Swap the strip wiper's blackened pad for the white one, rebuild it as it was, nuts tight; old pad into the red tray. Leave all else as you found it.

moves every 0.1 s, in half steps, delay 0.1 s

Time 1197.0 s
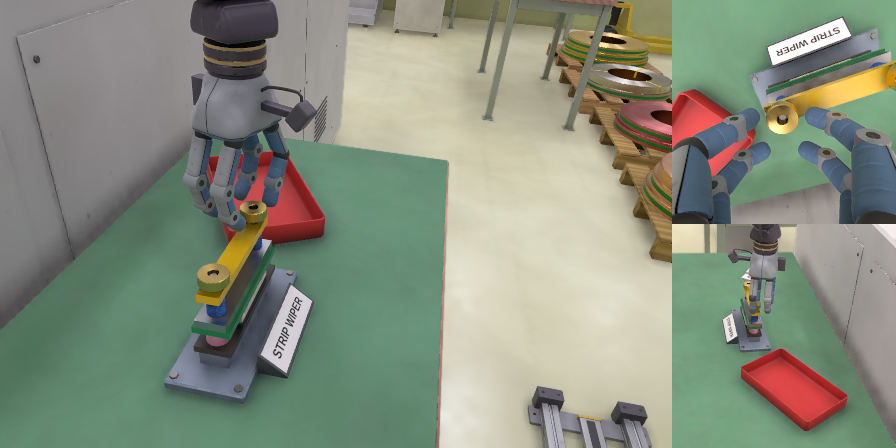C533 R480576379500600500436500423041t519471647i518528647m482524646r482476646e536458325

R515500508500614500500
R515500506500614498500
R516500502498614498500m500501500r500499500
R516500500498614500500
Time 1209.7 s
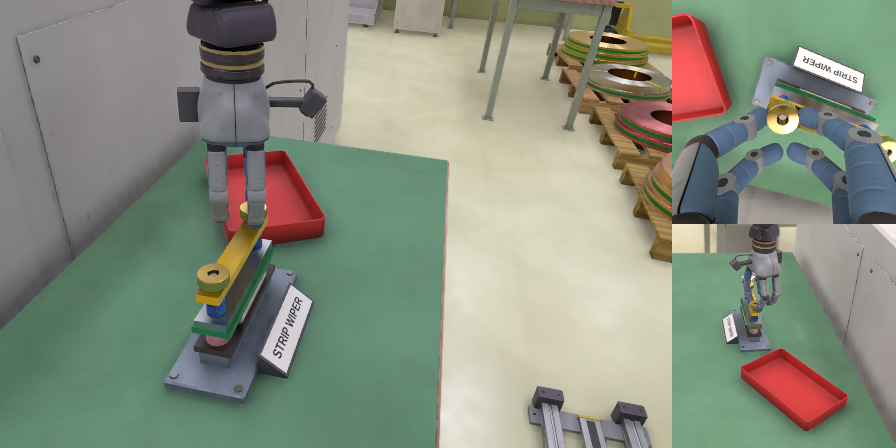C533 R479576374500600500536500407025t519479647i518520646m482509643r482492642e536457323

R503500492500446500500i501488496
R502500496500474500500i502488496
Rt499509497i502489496m500501500r500499500
Ri502491497r500498501
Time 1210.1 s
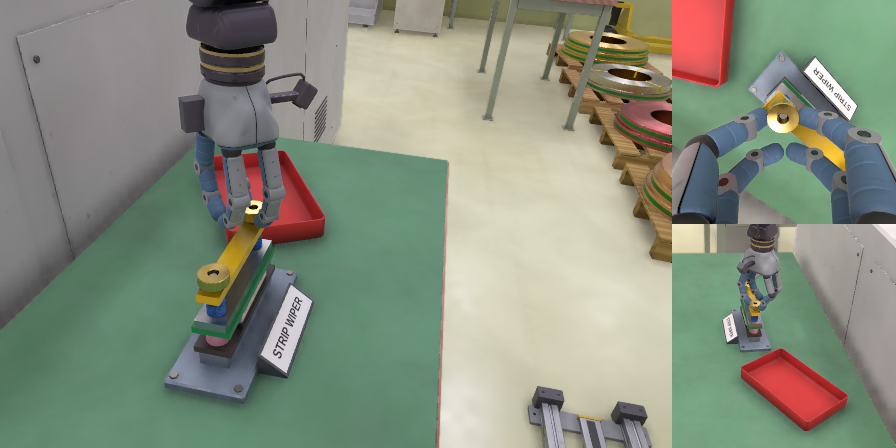C533 R480576373500600500558500419024t518480647i518520646m482509643r482491643e536457322

Rt500508498i502491498m500502501
R500500500500504500500t500504499i501496499m500501501r500499501
R500500500500508500500t501500500i500499500m500499500r500501499
R498500502500520500500t500499500i500501500m500499500
R496500504500534500500m500500499r500500499
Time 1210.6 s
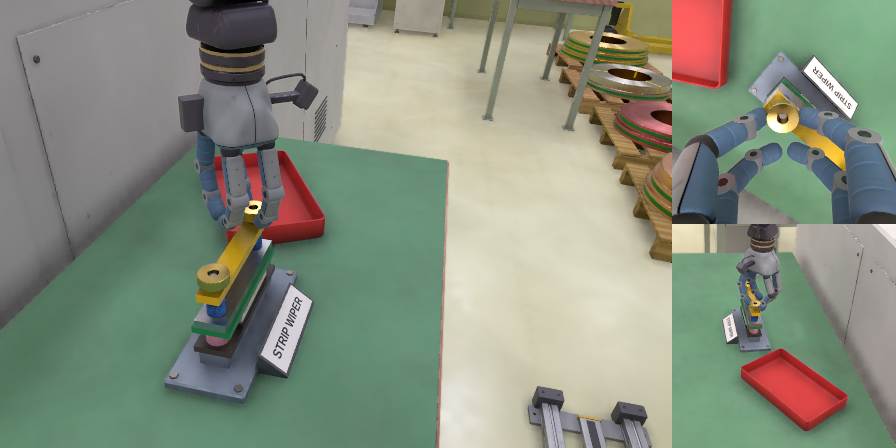C533 R480576373500600500555500416026t519478647i518521647m482510644r482491643e536457322

R497500508500560500500t499500500i500501500m500501500r500499500
R497500512500588500500t500499500i500501500m500502500r500498501
R500500516498608500500t500495500i500505500m500506501r500494501
R500502518498614500500t500492499i500508500m500514502r500486503
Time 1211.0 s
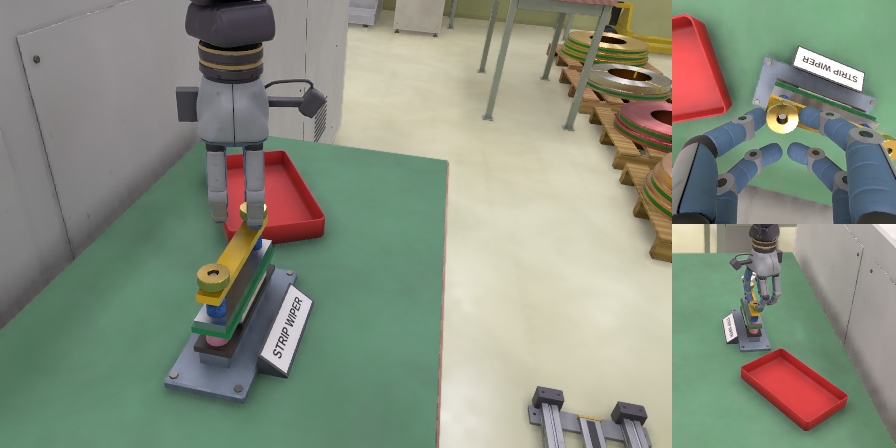C533 R479576375500600501509501400029t519477647i518522647m482511643r482490643e536457323

R504500518498616500500t500494499i500506500m500514503r500485503
R508500515498616498500t500498499m500512502r500488502
R512500513498616498500t500501500r500493502
R514502513500616500500r500496501
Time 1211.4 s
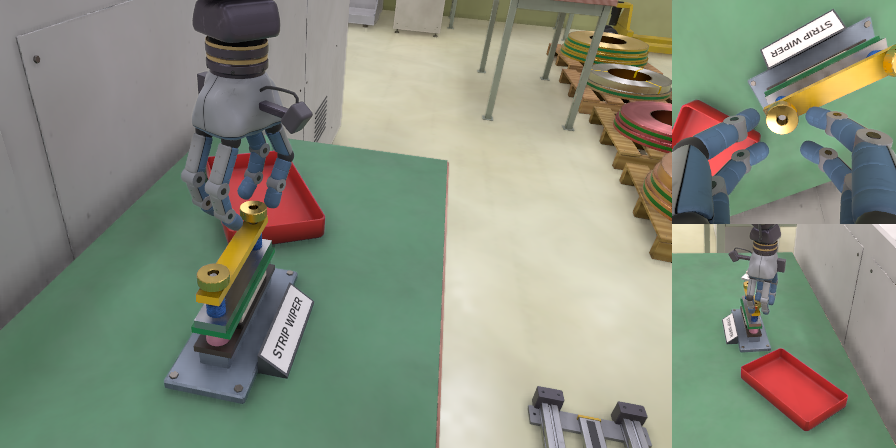C533 R480576379500600500434500425042t519471646i518529647m482525646r482475646e535458325

R515500508500616500500t500501500m500502501
R517500504500616500500i500499500
R516500502498616500500r500499500
R518500500498616500500
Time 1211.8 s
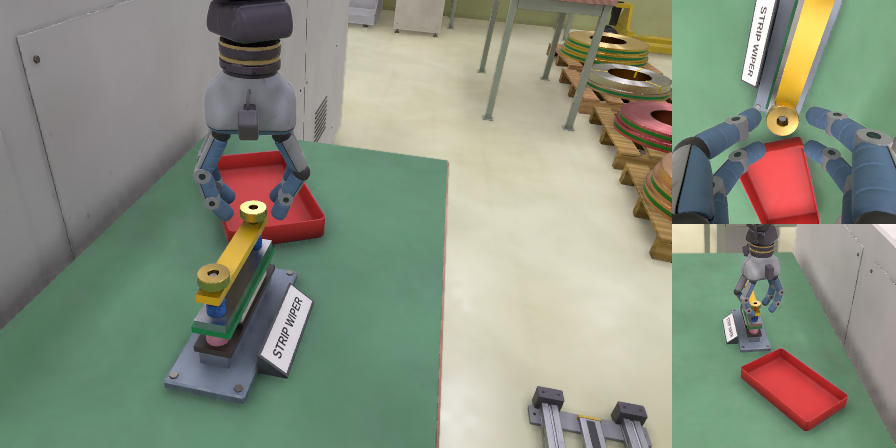C533 R483576380500600500400500496041t519472647i518528647m482528647r482473647e537458326

R518500496498616500500
R515500490500616498500
R513500486500616498500
R508500485500616500500
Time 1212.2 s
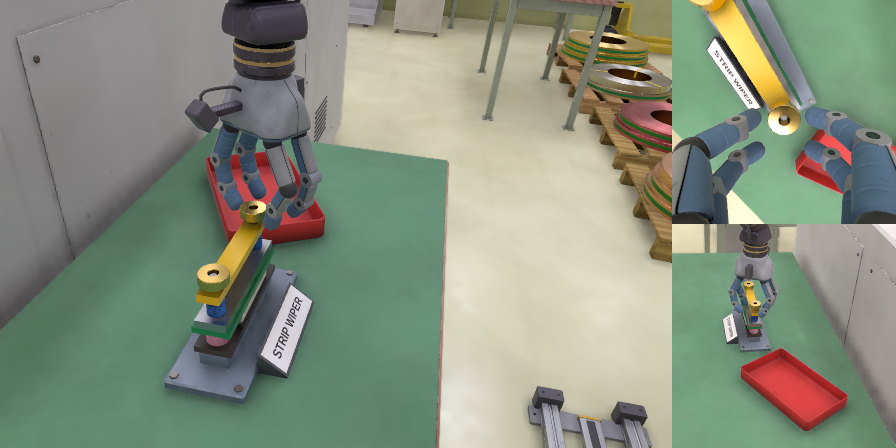C533 R487576379500600500436500577040t519472647i518528647m482528647r482472647e539456324

R508500485498616500500
R504500483498616500500
R500500484498616500500
R498500482500616500500
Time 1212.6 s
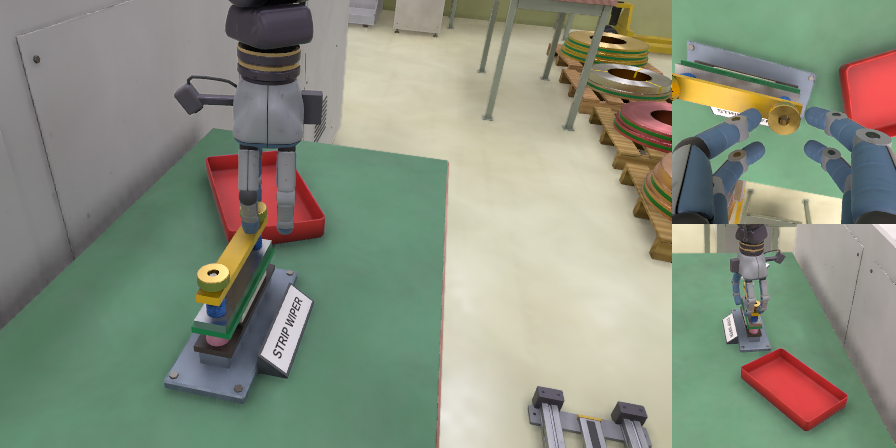C533 R488576375500600500512500599040t519472647i518528647m482528647r482472647e540455322

R494502485500616500500
R490500485498616500500
R486500487498616500500
R485500490498616498500
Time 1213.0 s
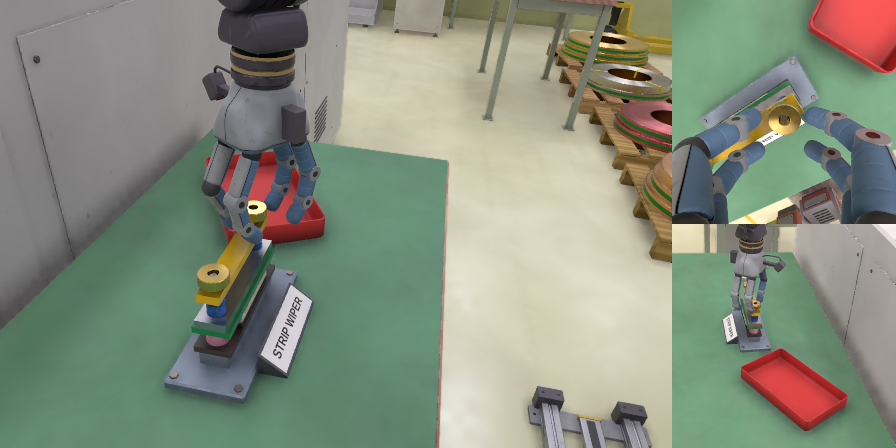C533 R486576372500600500580500560040t519472647i518528647m482528647r482472647e540455321

R483502494500616498500
R484500498500616500500
R484500500500616500500
R482500502498616500500
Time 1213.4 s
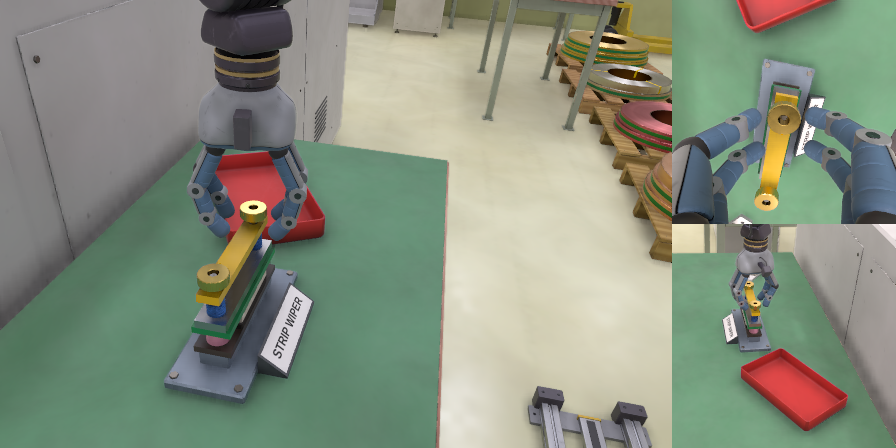C533 R483576372500600500600500493040t519472647i518528647m482528647r482472647e538455321

R486500504498590500500
R494500503500548500500
hold
R500500500500502500500
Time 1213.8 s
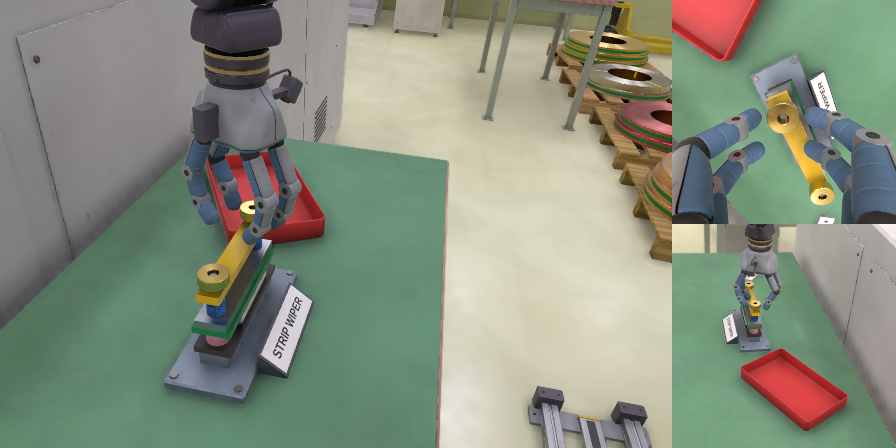C533 R481576372500600500583500444040t519472647i518528647m482528647r482472647e537456322

hold
R500500500t500503500i500496500m500496500r500503500
Rt500507500i500494500m500494500r500505500
Rt500505500
Rt500505500i500494500m500494500r500505500
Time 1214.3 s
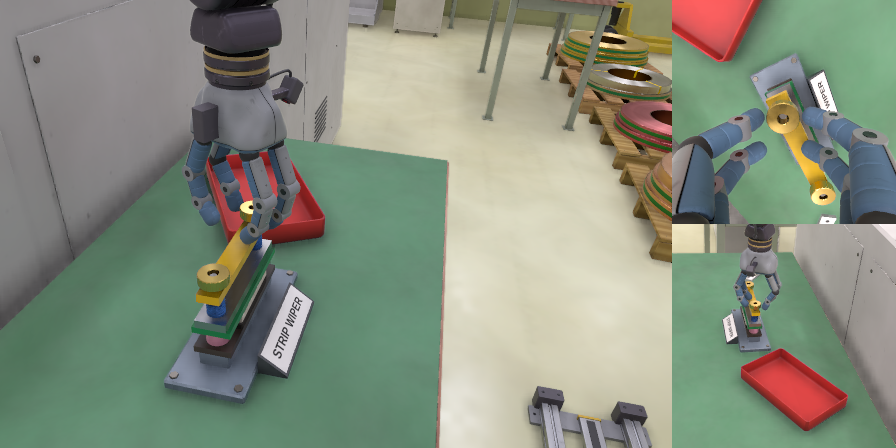C533 R481576372500600500583500444030t519477647i518523647m482523647r482476647e537456322

Rt500505500i500495500m500495500r500505500
Rr500505500
Rt500504499i500493498m500494498r500505499
Rt500508497i500487495m500489495r500510496
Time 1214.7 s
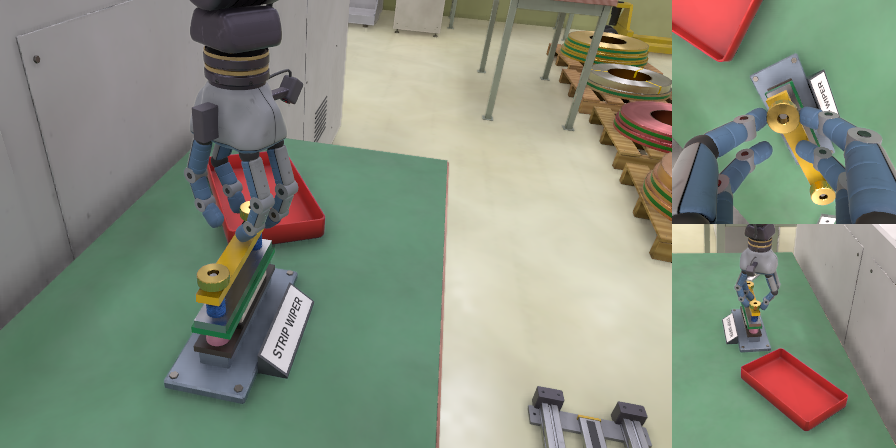C533 R481576372500600500583500445026t519479647i518521647m482519647r482481647e537456322

Rt500511496i500482493m500486494r500513495
Ri500483493
R500500500500494500500t500513495i500481493m500491497r500508497
R502500500500486500500i500482494m500496499r500504499
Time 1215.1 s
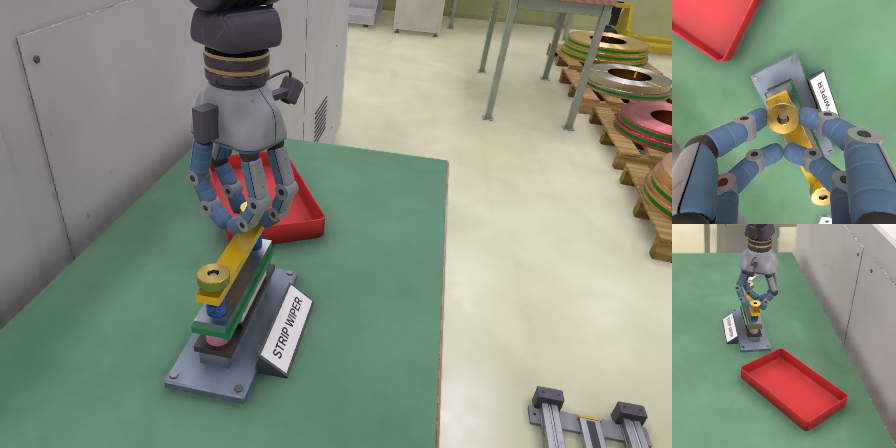C533 R481576372500600500583500445024t519479647i518520646m482506642r482492642e537456322

R504500498500470500500t500512496i500483494m500498500r500502499
R508498497500450500500t500510497i500484495m500499500r500501500
R512498497500426500500i500486495m500500501r500500501
R514500498502402500500t499509497i500487496m500501501r500499501
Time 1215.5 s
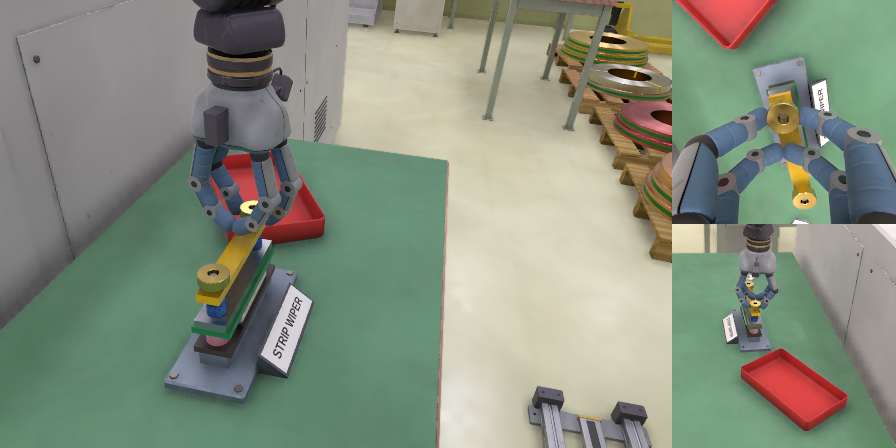C533 R482576372500600500595500468024t519480647i518520646m482506642r482492643e537456321

R516500500502388500500t499508498i500489497m500502501r500498501
R516500502500382500500t499507498i500490497m500503501r500497501
R515498508500380500500t500505498i500491497m500505501r500496501
R514500513500380502500t499504499i500492498m500505502r500495502
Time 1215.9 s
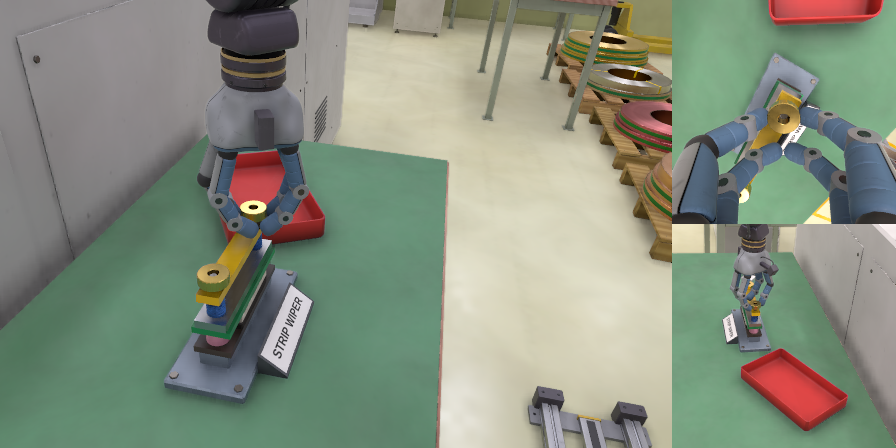C533 R485576371500600500590500543025t519480647i518521647m482508643r482490644e539455321

R512500515502380502500i500493498m500505502r500495501
R510500515502382500500t500505498i500490497m500501500r500499500
R506500515502382500500t500507498i500489497m500498499r500502499
R500500518500382500500
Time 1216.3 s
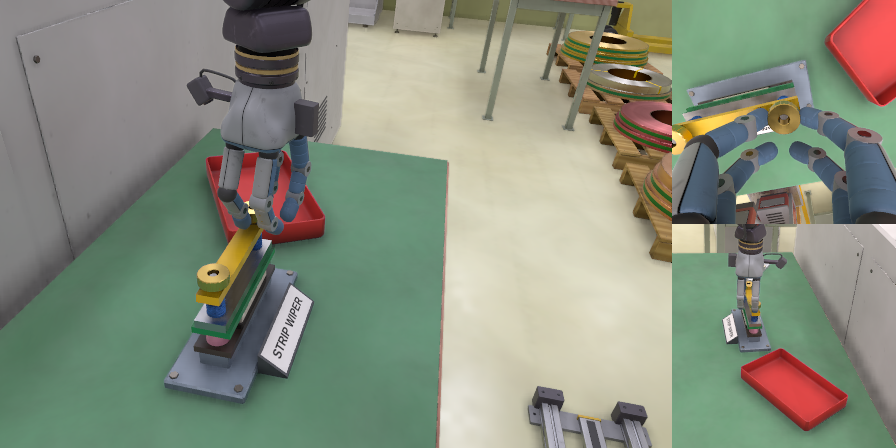C533 R488576375500600500519500598025t519480647i518521647m482512644r482486645e540455322

R498500516500380500500t499508498i500486496m500496499r500504499
R498500516500380500500t499508497m500496499r500504499
R494500515502382500500t499507498i501489497m500499500r500501500
R491500513502382500500t499506498i501490497m500502500r500498500
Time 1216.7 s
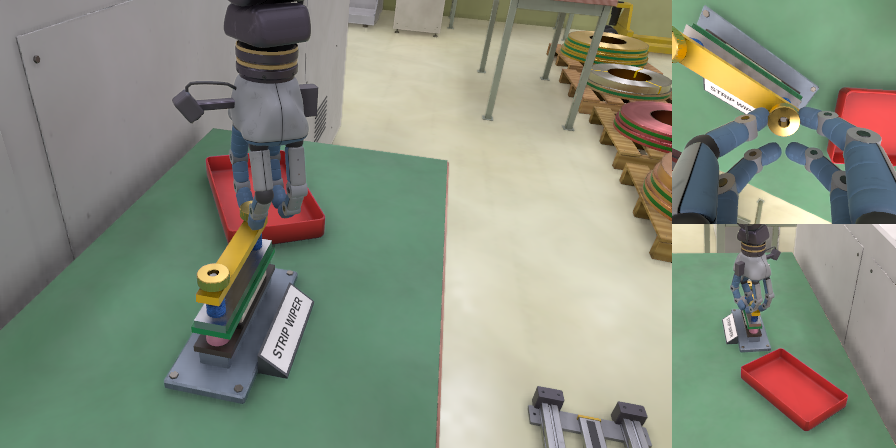C533 R487576378500600500449500586024t519480647i518520647m482508644r482490644e540456324

R487500510500380500500t499504499i501493498m500505502r500495502
R483500508500380500500i501493498
R483500506502380500500t500503499i501493498m500504501r500496501
R482500500502382500500i501493498
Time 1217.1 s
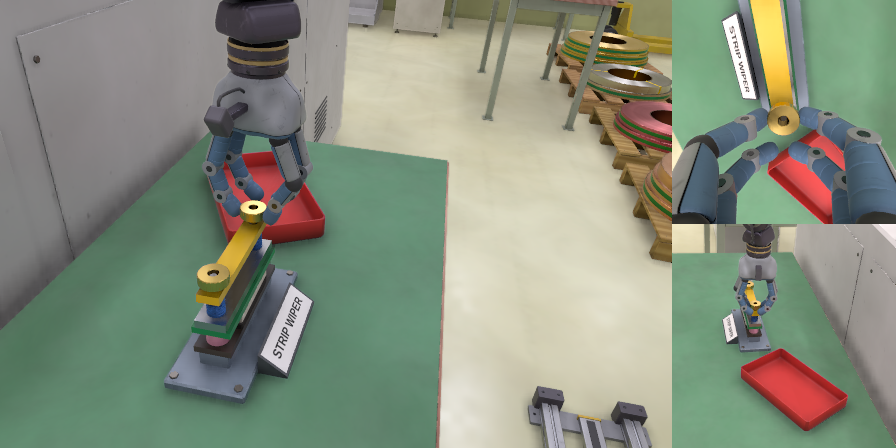C533 R484576380500600500401500510025t519479647i518521647m482513645r482485645e537458326

R482498498500382500500i501494498
R483500494500382500500t500506498i501492498m500498500r500502500
R485500490500382502500t499509497i501487496m500494498r500506498
R486500487502382502500t499511496i501486495m500492497r500508497
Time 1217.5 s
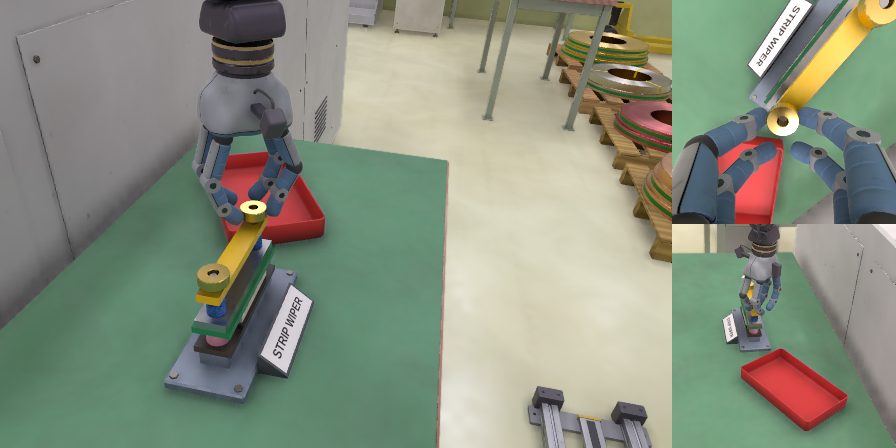C533 R480576379500600500425500434025t519479647i518520647m482512645r482486645e536458325

R490500485502380500500i501487495
R490498485502380500500t499509497i501488496m500498499r500502499
R494500483500382500500i501490497m500502501r500498501
R502500482500382500500t499508497i501490497r500497501
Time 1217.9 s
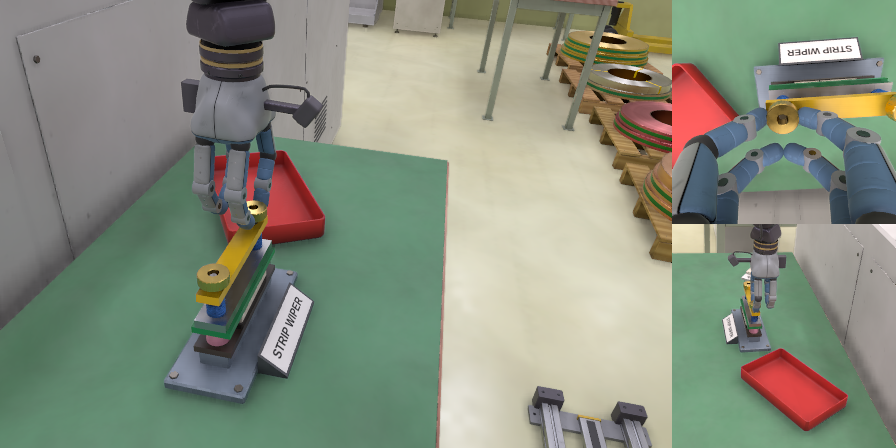C533 R479576376500600500498500400025t519479647i518520647m482507643r482491643e535458324

R502500484500394500500i501491497m500503501
R505498487500414500500t500507498i501491498m500502501
R503500492500444502500t500509497i501489496m500500501r500501500
R504500496500474502500t500511497i501485495m500496499r500504499
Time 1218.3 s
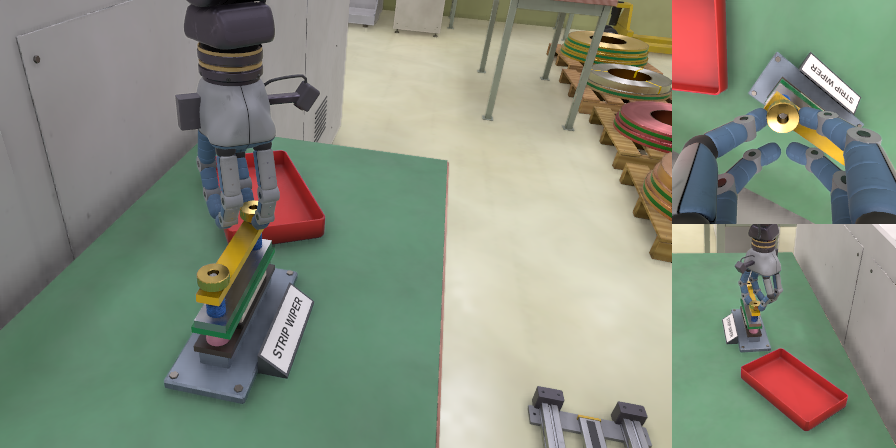C533 R479576373500600500553500415025t519479647i518520647m482510644r482489644e536457323

Ri501486495
Rt499510497i501487496m500497498r500502499
Rt499509497i501490497m500501500r500498500
R500500500500502498500t500504498i501495498r500499500
R498500502500508498500t501500500i500499500m500500501r500500501
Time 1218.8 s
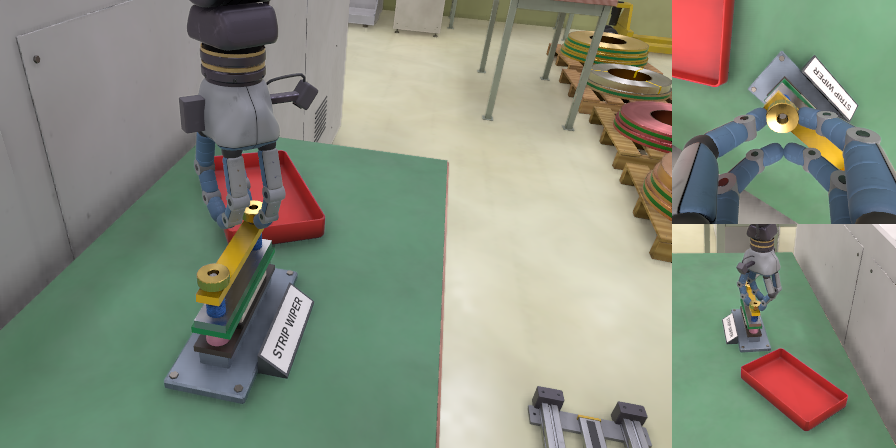C533 R480576373499600500558500418024t519479647i518519647m482507643r482491643e536457322

R498500502500520500500i500501500m500501500
R496500504500536500500t500499500r500499500
R497500508500558500500i500501500m500502500
R497500512500584500500t500499500r500498500
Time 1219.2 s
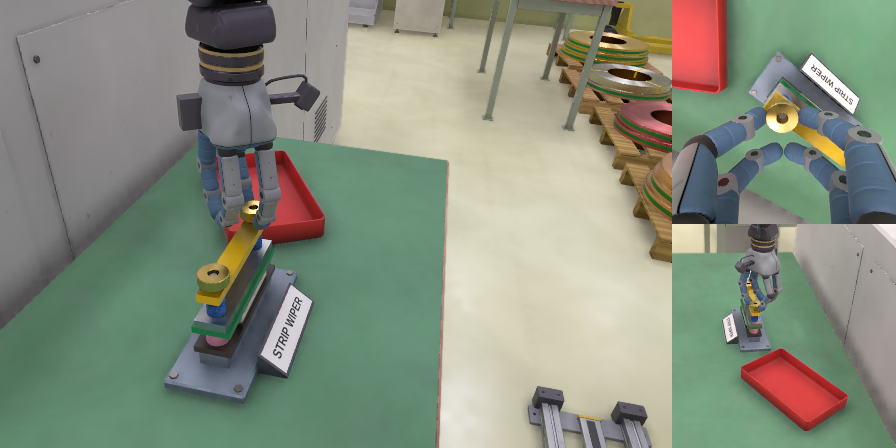C533 R479576374500600500546500411027t519477647i518521647m482508643r482491644e536457322

R500500516498602500500t500495500i500504500m500506501r500494501
R500500516498608500500t499492499i500508499m500515502r500486502
R504500516498608500500t499494500i500506500m500516503r500485503
R508500515500610500500t499498500m500514502r500488502
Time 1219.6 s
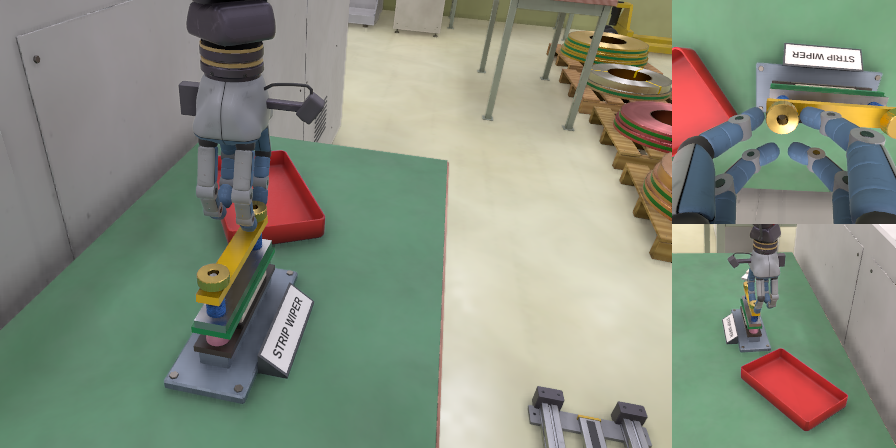C533 R479576377500600500473500404039t519471647i518526647m482517645r482482645e535458325

R510502515500610500500t500501500i500501500r500493501
R512500513500610500500t500502500
R513500509498610500500
R515500506498610500500
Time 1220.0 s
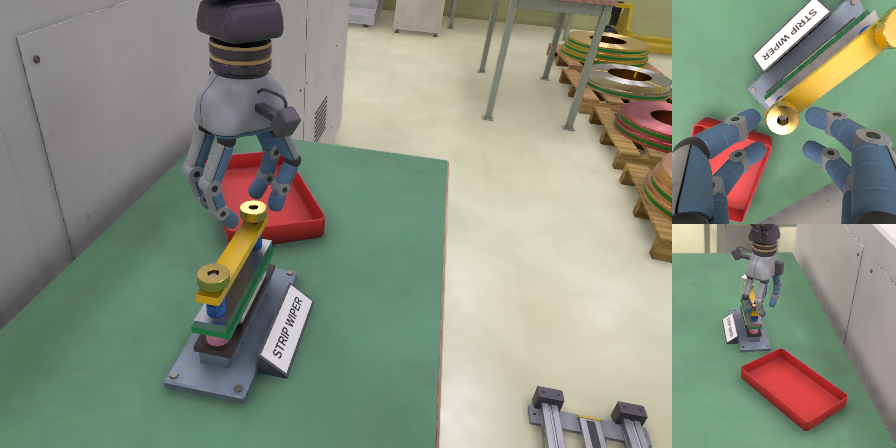C533 R481576380500600500414500450040t518471647i518528647m482527646r482473646e536458326

R516502502498608498500m500501501
R518500500500608498500
R516500498500610500500
R515500494500610500500
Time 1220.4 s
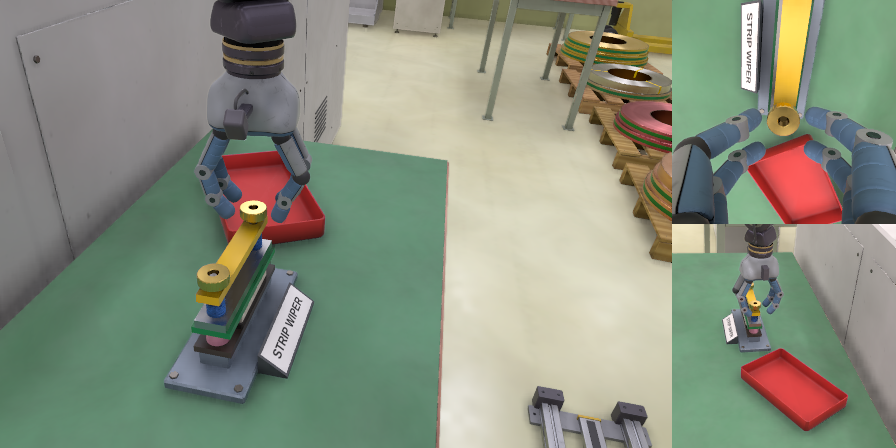C533 R484576380500600500403500523040t518472647i518528647m482528647r482473646e538457325

R513500490498610500500
R511500489498610500500
R509500491500586500500
R505500493500546500500
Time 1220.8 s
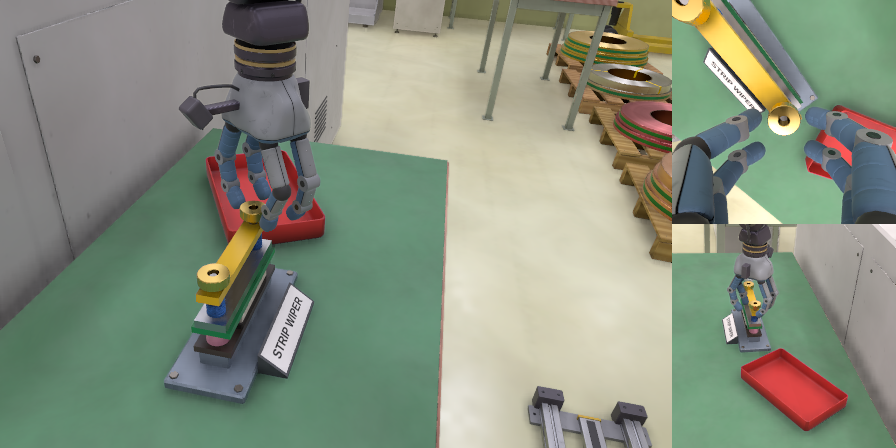C533 R487576378500600500446500584040t518472647i518528647m482528647r482473646e540456324

hold
hold
hold
Rt500504500i500496500m500496500r500503501
Rt500505500i500495500m500494500r500506501
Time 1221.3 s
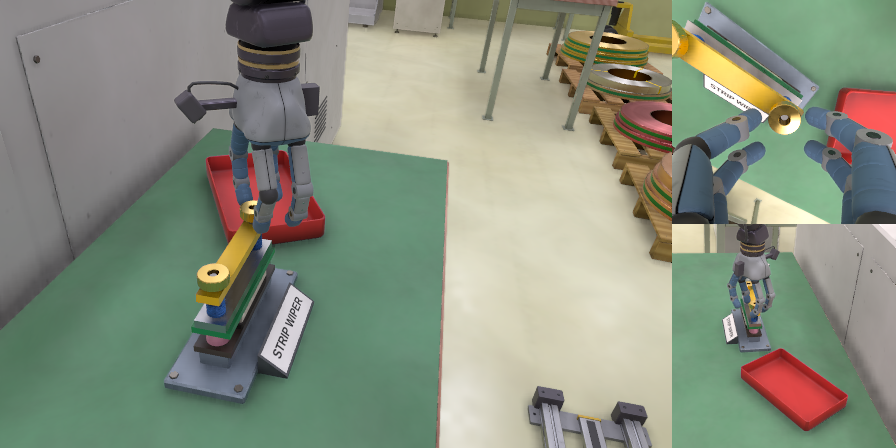C533 R487576378500600500456500590039t518473647i518528647m482528647r482473646e540456324

Rt500505500i500495500r500504500
Rt500505500i500495500m500494500r500506500
Rt500505500i500495500m500495500r500505500
Rt500502500i500498500m500498500r500502500
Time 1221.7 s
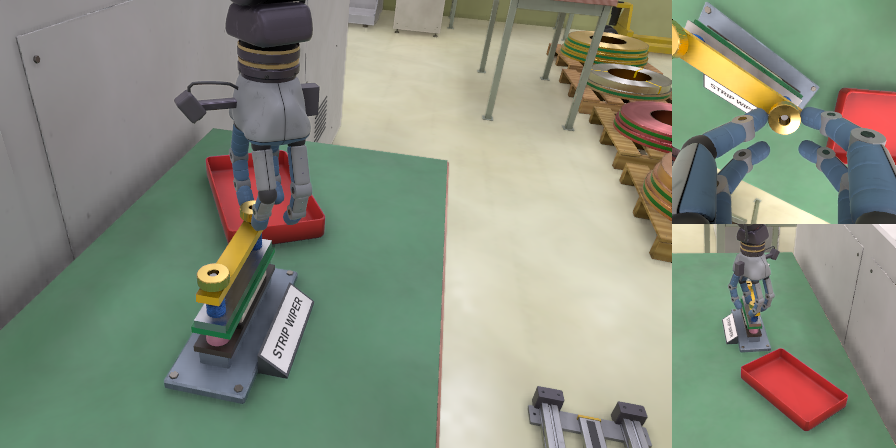C533 R487576378500600500456500590027t518479647i518522647m482521647r482479647e540456324

Rt500504499i500493498m500494498r500505498
Rt500508496i500487495m500488495r500511495
Rt500511495i500483493m500484493r500515494
Ri500484494m500488495r500511496
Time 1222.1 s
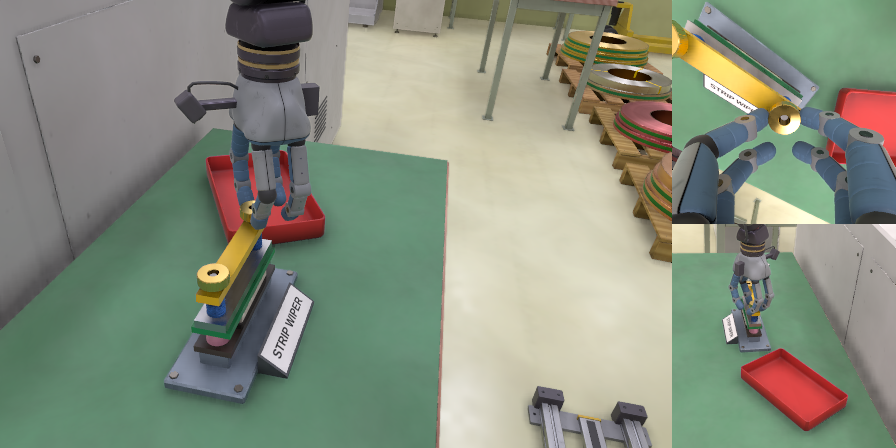C533 R487576378500600500456500590025t518480646i518521646m482510643r482489643e540456324

R500500500500494500500t500512496i500483494r500507497
R498500502500486500500r500504499
R496500504500468500500
R495498507500450500500
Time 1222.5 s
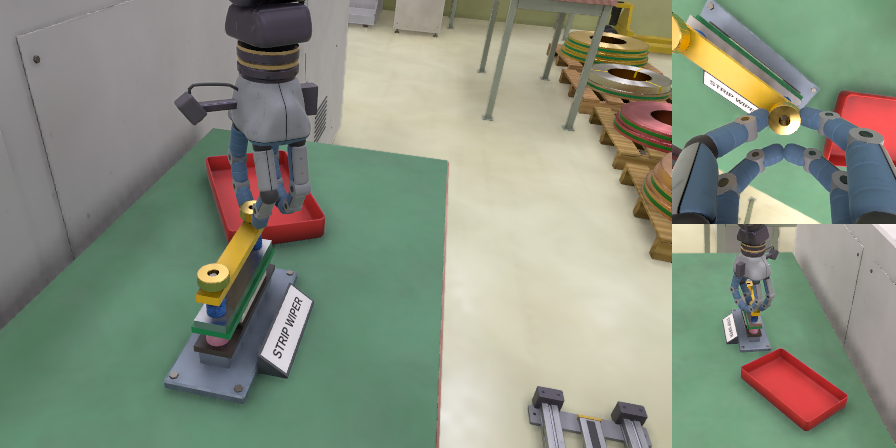C533 R487576378500600500446500584024t518481646i518521646m482506641r482493642e539456324

R493498509500428500500
R489500509500406500500
R485500508502392500500
R485498508502386502500t499511497i500484495m500498500r500502500
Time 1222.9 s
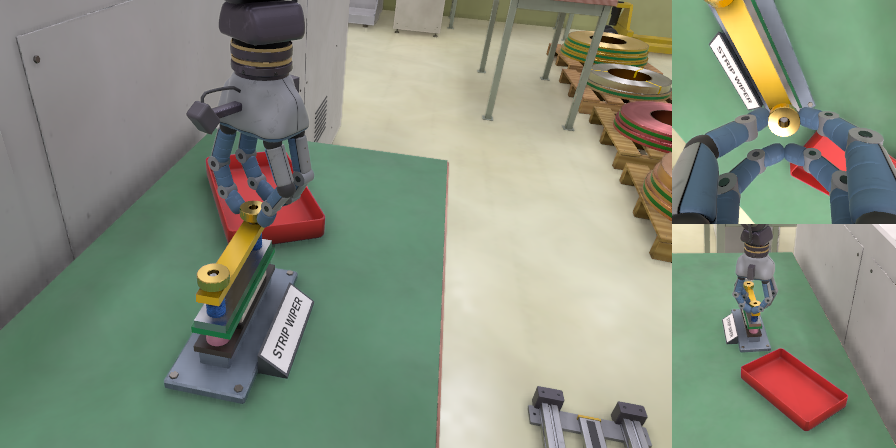C533 R485576379500600500408500539023t520481646i518520646m482506641r482493642e538457325

R485498506502386502500
R484500504502388500500t499510497i500487496m500499500r500501500
R482500500502388500500t499509497i501489497m500501501r500499500
R483500496500386500500t499507498i501492498m500504502r500496501
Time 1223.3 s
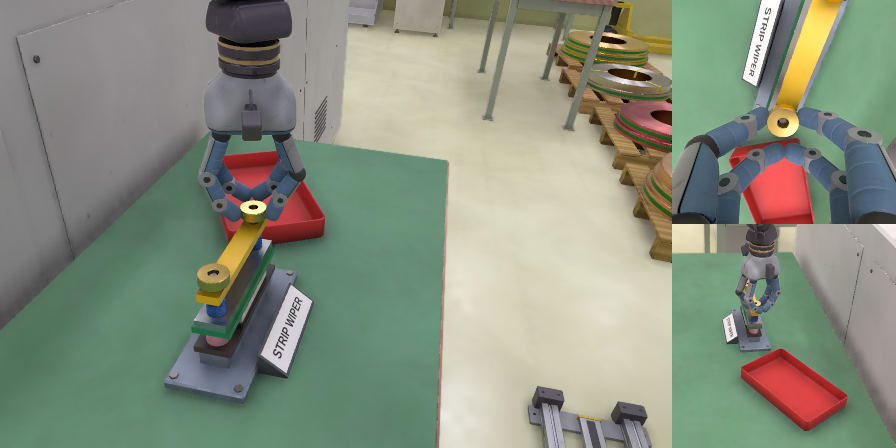C533 R482576380500600500407500463024t519480647i518520646m482507642r482493643e536458326

R485500492500386502500t499505498i501495499m500506502r500494502
R487500489502386502500t499504498i501496499m500506502r500493502
R490500485502386500500i501496499m500505502r500494502
R492500485502386500500t499506498i501494498m500501500r500499500
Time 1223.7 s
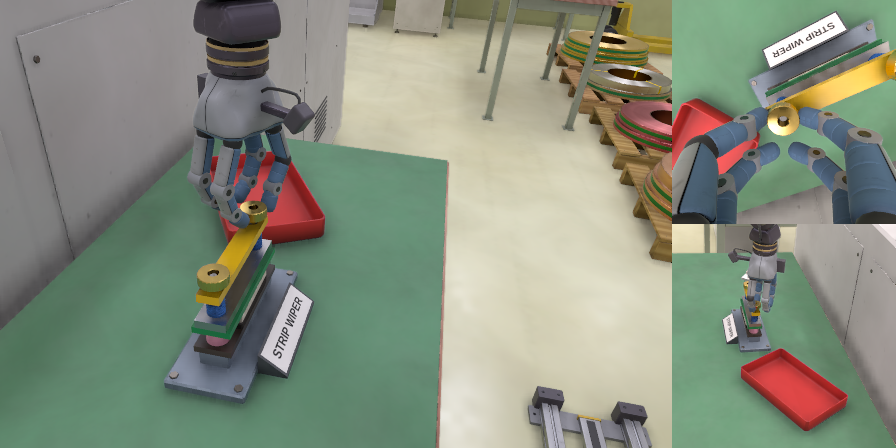C533 R479576378500600500462500408025t519479647i518520647m482513645r482486645e535458325

R496500482500388500500t499510497i501490496m500495498r500505498
R500500482500388502500t499513496i501484495m500489496r500511496
R502500484500398500500i501484494m500490496r500510496
R505498487500418500500t500513495i501484494
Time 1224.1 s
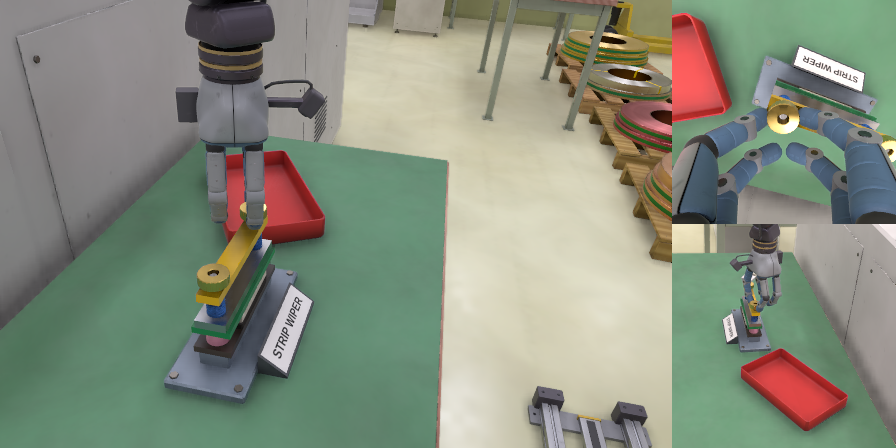C533 R479576375500600500529500404024t519480647i518520646m482507643r482492643e535458323

R503500492500446500500t499512496i501485495m500498499r500502499
R501500494500474500500t499510496i502488496m500501500r500500501
Rt499509497i502490497m500502501r500498501
Ri502491497m500502501r500498501
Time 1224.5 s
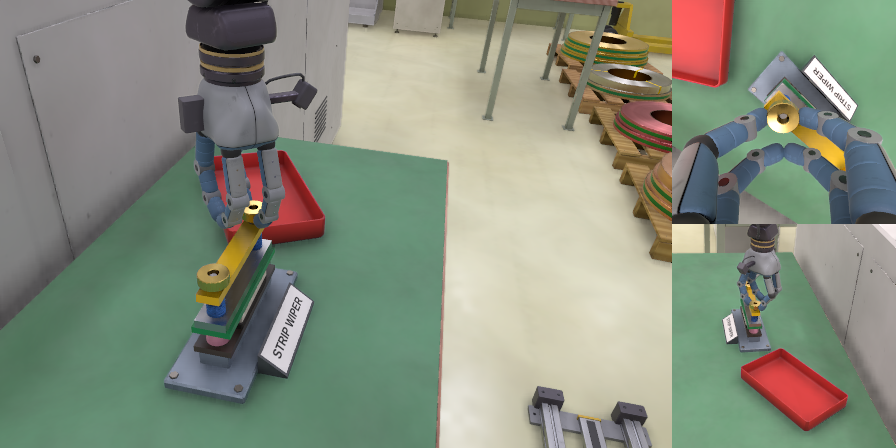C533 R480576373500600500558500419024t519480647i518520646m482507643r482492643e536457322

Rt500508498i502491498m500502501r500498501
R500500500500504500500t500504499i501495499m500501500r500499500
R500500502500508500500t500501500i500499500m500499500r500501500
R498500502500520500500t500500499i500501500m500499500r500501500
R498500504500536500500t500499500m500500499r500500499
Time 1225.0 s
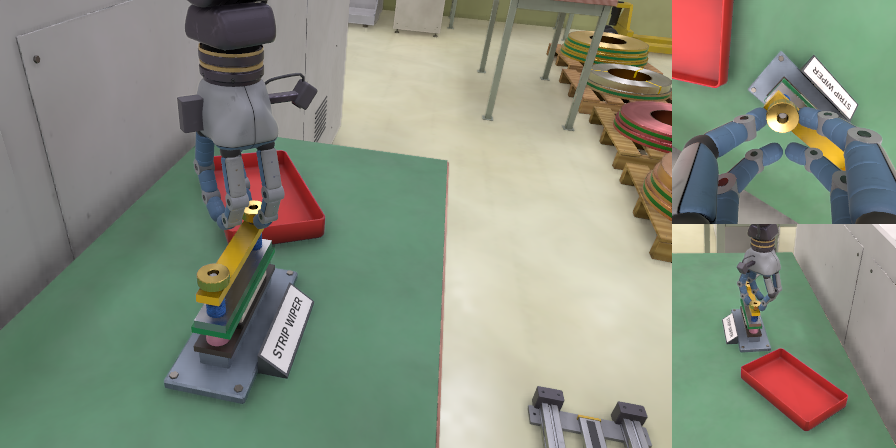C533 R479576373500600500555500416026t519479647i518521647m482508643r482491643e536457322

R497500508500560500500i500501500m500501500r500499500
R498500514500588500500t500499500i500501500m500502500r500498500
R498500516498608500500t500496500i500505500m500506501r500494501
R500500518498614500500t500493499i500508499m500515502r500485502
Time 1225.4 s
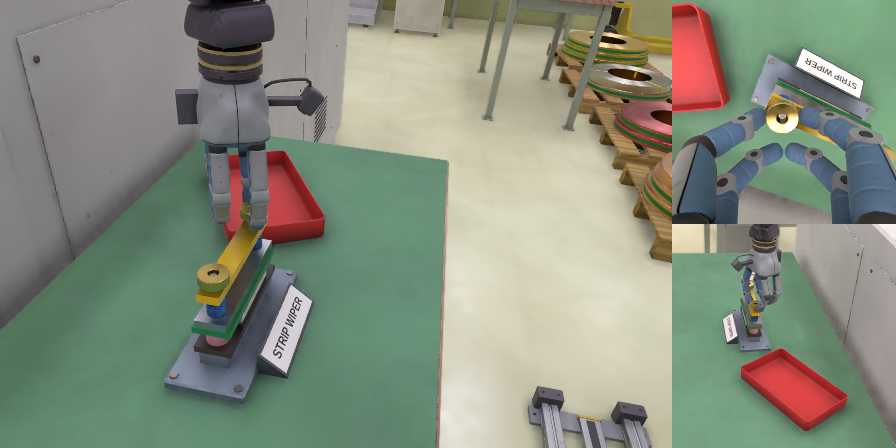C533 R479576375500600500519500402029t519477647i518522647m482508643r482491643e535457323

R504500518498616500500i500506500m500516503r500485503
R508500515500616500500t500498500i500503500m500514503r500487503
R512500513500616500500
R514500513500616498500m500504501r500496501
